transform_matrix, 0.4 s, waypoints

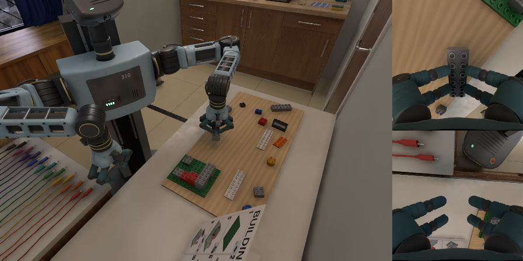R 385 -132 877, 0 0 -100, -50 87 0, 32, tips 19 -24 109, 19 24 109, -19 24 109, -19 -24 109. L 371 280 833, -1 1 -100, -57 -82 0, 20, tips 19 18 109, 19 -18 109, -19 -18 109, -19 18 109. Base. Camera 870 -124 1451, -61 38 -69, 54 84 -2
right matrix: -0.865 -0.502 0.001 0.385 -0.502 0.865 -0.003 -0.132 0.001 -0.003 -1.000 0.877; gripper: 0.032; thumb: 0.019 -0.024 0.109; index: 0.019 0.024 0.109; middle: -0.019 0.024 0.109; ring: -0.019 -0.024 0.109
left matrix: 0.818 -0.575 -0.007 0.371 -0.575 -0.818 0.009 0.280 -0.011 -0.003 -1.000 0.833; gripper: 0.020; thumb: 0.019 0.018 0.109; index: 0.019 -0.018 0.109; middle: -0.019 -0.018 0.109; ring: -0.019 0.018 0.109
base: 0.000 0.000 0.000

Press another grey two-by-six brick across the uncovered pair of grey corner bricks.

right matrix: -0.865 -0.502 0.000 0.385 -0.502 0.865 -0.002 -0.133 0.001 -0.002 -1.000 0.877
left matrix: 0.555 -0.832 -0.003 0.409 -0.832 -0.555 -0.005 0.140 0.003 0.005 -1.000 0.833; gripper: 0.005; thumb: 0.019 0.012 0.105; index: 0.019 -0.007 0.102; middle: -0.019 -0.007 0.102; ring: -0.019 0.007 0.102
